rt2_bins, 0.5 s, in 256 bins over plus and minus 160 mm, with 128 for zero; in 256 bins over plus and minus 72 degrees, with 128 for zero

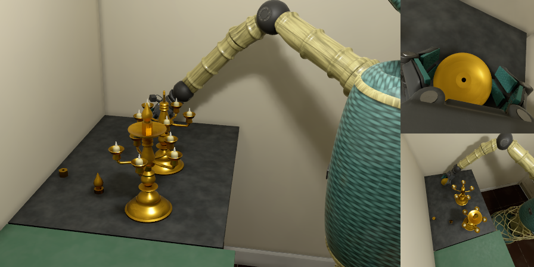R 1006 -391 29, 64 31 -70, 43 -90 -1, 106. Camera 98 1031 772, 38 -83 -42, -90 -43 3

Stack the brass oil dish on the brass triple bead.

0 127 128 132 128 128 128 36
